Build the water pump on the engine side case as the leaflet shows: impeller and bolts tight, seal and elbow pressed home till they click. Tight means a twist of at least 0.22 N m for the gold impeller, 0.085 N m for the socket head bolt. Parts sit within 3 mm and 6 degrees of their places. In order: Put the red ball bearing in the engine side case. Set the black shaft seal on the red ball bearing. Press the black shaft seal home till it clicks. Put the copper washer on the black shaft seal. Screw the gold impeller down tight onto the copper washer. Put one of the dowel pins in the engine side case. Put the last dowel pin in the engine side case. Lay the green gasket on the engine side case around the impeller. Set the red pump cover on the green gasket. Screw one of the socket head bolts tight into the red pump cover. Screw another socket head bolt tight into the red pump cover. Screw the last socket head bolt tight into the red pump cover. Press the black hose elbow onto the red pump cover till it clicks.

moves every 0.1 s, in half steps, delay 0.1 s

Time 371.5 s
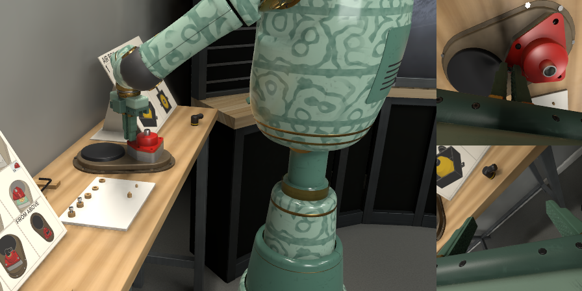C522 R534621649423562515547539579110e635546647 L441625569499600500563500423008e460558500

L500500500500612500500
L500500500500612500500
L500500500500612500500
L501500498500612500500
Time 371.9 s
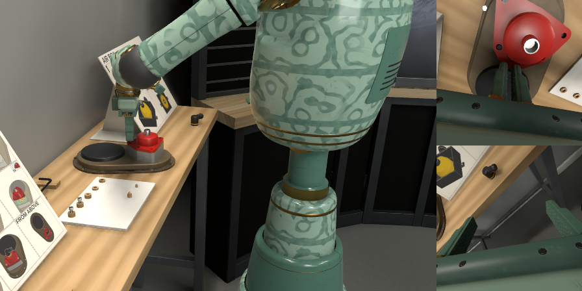C522 R534621649423562515547539579110e635546647 L441625569499600501487500401008e460557500

L499500497500612500500
L499500497500612500500
L499500497499614502500
L499500497497612501500
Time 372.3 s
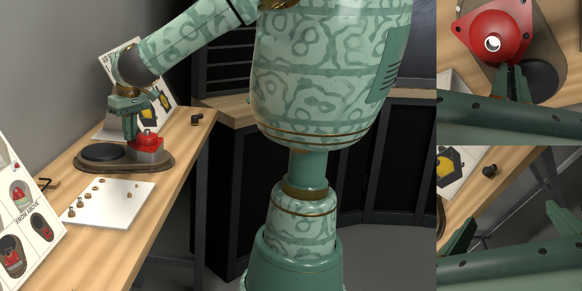C522 R534621649423562515547539579110e635546647 L441625570499600501419500442008e459557500

L498500496497612501500
L498500496499614502500
L498500496499612502500
L498500496499612502500
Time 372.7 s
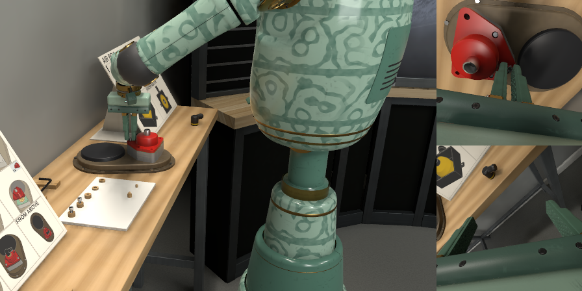C522 R534621649423562515547539579110e635546647 L441625570500600501402499520008e459556500

L496500495499612502500
L496500495499614502500
L495500497499612502500
L495500497499612502500
